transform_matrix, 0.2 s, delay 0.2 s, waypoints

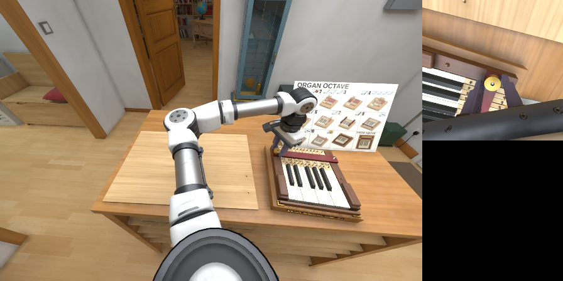R 676 -237 986, 0 0 -100, 89 45 0, 34. Base. Camera 251 6 1456, 70 5 -71, 7 -100 0
matrix: -0.450 0.893 0.003 0.676 0.893 0.450 -0.005 -0.237 -0.006 0.001 -1.000 0.986; gripper: 0.034
base: 0.000 0.000 0.000

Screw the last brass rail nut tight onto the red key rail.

matrix: -0.622 0.783 0.005 0.679 0.783 0.622 -0.004 -0.215 -0.007 0.001 -1.000 1.017; gripper: 0.037
